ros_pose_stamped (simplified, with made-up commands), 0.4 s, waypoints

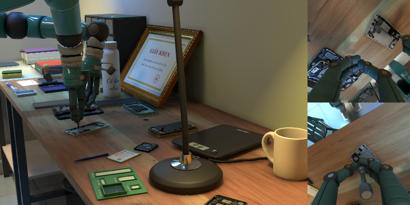R 491 -91 55, 1 0 -100, 39 92 0, 3, tips 0 -9 145, 12 9 146, -12 13 145. L 562 49 57, -29 -12 -95, -70 -65 29, 0, tips 0 6 145, 12 -4 146, -12 -3 146. Base. Camera 172 -1256 391, 43 87 -25, 90 -45 -2
right_pose: {position: {x: 0.4913, y: -0.0909, z: 0.0554}, orientation: {x: 0.201, y: 0.980, z: -0.001, w: 0.006}}
right_gripper: {position: 0.0031}
right_thumb: {thumb_x: 0.0000, thumb_y: -0.0094, thumb_z: 0.1450}
right_index: {index_x: 0.0115, index_y: 0.0088, index_z: 0.1458}
right_middle: {middle_x: -0.0115, middle_y: 0.0128, middle_z: 0.1454}
left_pose: {position: {x: 0.5623, y: 0.0485, z: 0.0568}, orientation: {x: 0.903, y: -0.400, z: -0.108, w: 0.112}}
left_gripper: {position: 0.0000}
left_thumb: {thumb_x: 0.0000, thumb_y: 0.0057, thumb_z: 0.1451}
left_index: {index_x: 0.0115, index_y: -0.0039, index_z: 0.1462}
left_middle: {middle_x: -0.0115, middle_y: -0.0032, middle_z: 0.1463}
base: {forward: 0.0000, left: 0.0000, turn_left: 0.000}

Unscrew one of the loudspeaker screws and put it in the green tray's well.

right_pose: {position: {x: 0.4931, y: -0.0940, z: 0.0523}, orientation: {x: -0.208, y: 0.978, z: -0.002, w: 0.003}}
right_gripper: {position: 0.0000}
right_thumb: {thumb_x: 0.0000, thumb_y: 0.0114, thumb_z: 0.1341}
right_index: {index_x: 0.0115, index_y: -0.0011, index_z: 0.1419}
right_middle: {middle_x: -0.0115, middle_y: -0.0092, middle_z: 0.1353}
left_pose: {position: {x: 0.5622, y: 0.0486, z: 0.0561}, orientation: {x: 0.903, y: -0.400, z: -0.109, w: 0.112}}
left_thumb: {thumb_x: 0.0000, thumb_y: 0.0039, thumb_z: 0.1444}
left_index: {index_x: 0.0115, index_y: -0.0024, index_z: 0.1454}
left_middle: {middle_x: -0.0115, middle_y: -0.0016, middle_z: 0.1459}
base: {forward: 0.0002, left: 0.0000, turn_left: 0.000}
